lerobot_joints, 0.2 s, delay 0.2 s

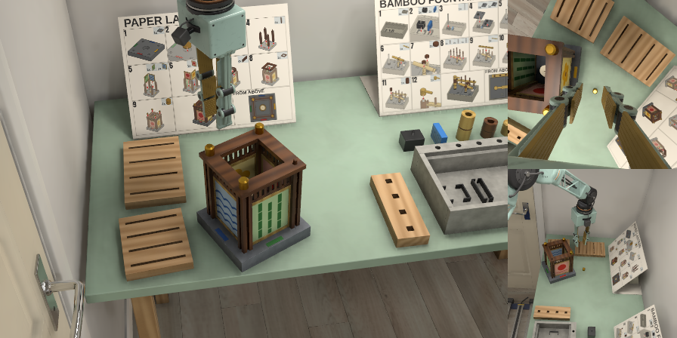R joints 39 40 89 1 52 -65, 687 -524 226, 0 2 -100, 44 -90 -2, 40. Torso joints 147. Base. Camera 774 563 1019, -11 -74 -66, -99 16 -1
{"j1.pos": 38.9, "j2.pos": 39.8, "j3.pos": 89.2, "j4.pos": 0.9, "j5.pos": 51.7, "j6.pos": -65.2, "grip.pos": 23, "t1.pos": 146.7, "forward.pos": 0.0, "left.pos": 0.0, "turn_left.pos": 0.0}

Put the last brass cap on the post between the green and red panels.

{"j1.pos": 42.2, "j2.pos": 44.7, "j3.pos": 91.0, "j4.pos": 0.2, "j5.pos": 44.3, "j6.pos": -68.1, "grip.pos": 23, "t1.pos": 146.7, "forward.pos": -0.2, "left.pos": 0.0, "turn_left.pos": 0.0}
